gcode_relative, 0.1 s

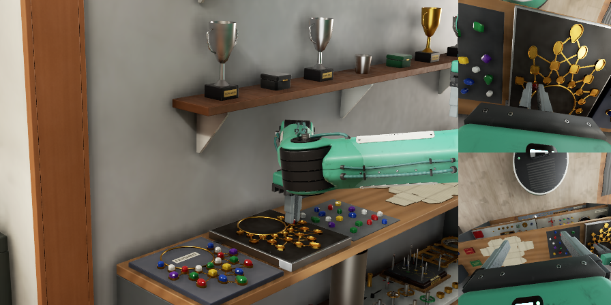R 402 -135 312, 0 0 -100, 0 100 0, 110. L 651 208 46, 0 0 -100, 0 100 0, 13. Camera -387 1483 671, 68 -68 -27, -71 -71 2

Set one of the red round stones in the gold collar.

T2 G91 G1 X0.0 Y-0.1 Z-3.6 A0.0 B0.0 C0.0 S0.4
